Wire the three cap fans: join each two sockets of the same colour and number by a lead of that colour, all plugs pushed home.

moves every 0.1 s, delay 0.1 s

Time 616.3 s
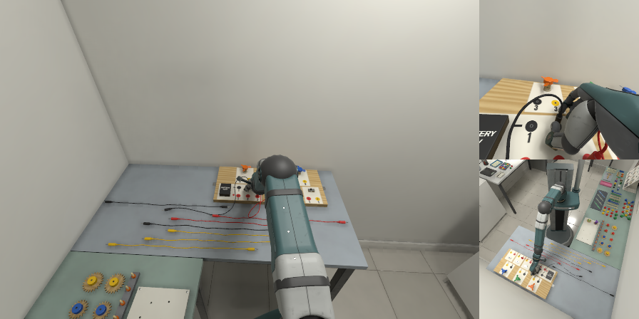C540 R511708447464591522540494591011t518528607i518565608m507544572e525597351

R500498501494478479500
R500499501496477479500
R499500500498476479500
R499500500500476480500
R499500501502476480500m500500501
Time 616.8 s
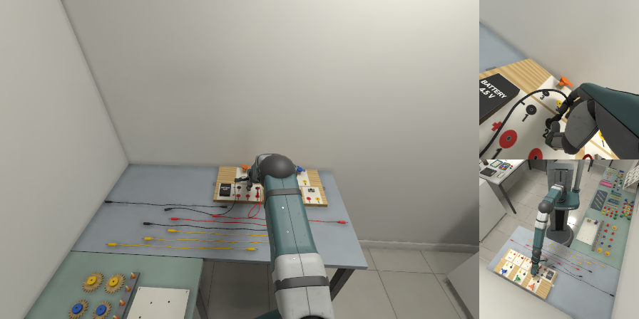C540 R512708447496600506497494600011t518528607i517565608m507544574e524597351

R499500501503478482500
R499500500504481485500
R499500499504486489500
R499500500503491493500
R500500500501496496500
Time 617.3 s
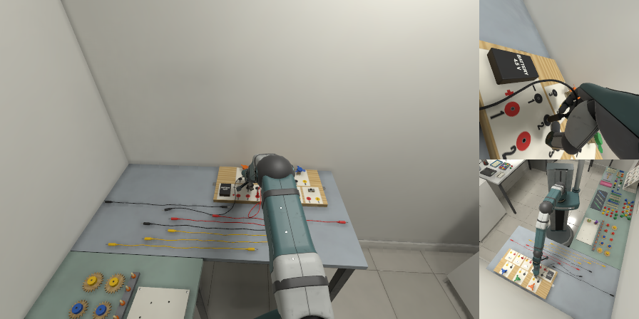C540 R513707447520597515463493593011t518528607i517565608m507544574e522597350

R500500500
R500500500500500500500
hold
Rt500505500i501495500
R499501501
Ri501495500
